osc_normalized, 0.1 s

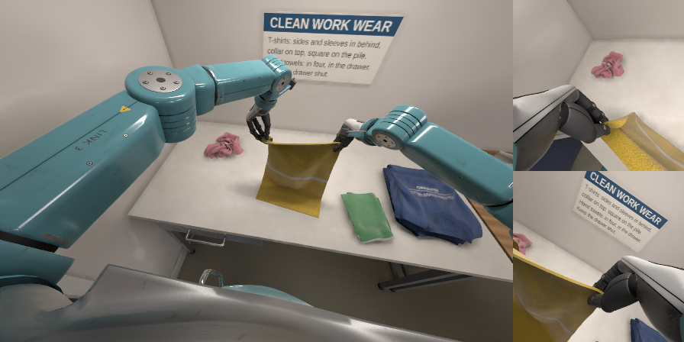R 568 -173 1154, 15 19 -97, 99 -7 13, 0, tips 15 37 125, 21 47 125, 4 48 126. L 587 76 1143, -14 -31 -94, -36 -87 34, 0, tips 16 -35 124, 22 -49 125, 5 -48 126. Base. Head 10 50. Camera 99 13 1537, 63 11 -77, 18 -98 0

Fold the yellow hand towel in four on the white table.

[0.006, -0.005, -0.022, 0.000, 0.000, 0.000, 1.00, 0.000, 0.000, 0.000, 0.000, 0.000, 0.000, 0.000, 0.000, 0.000, 0.009, -0.004, -0.024, 0.010, -0.013, -0.009, 1.00, 0.000, 0.000, 0.000, 0.000, 0.000, 0.000, 0.000, 0.000, 0.000, 0.000, 0.000, 0.000, 0.000, 0.000]
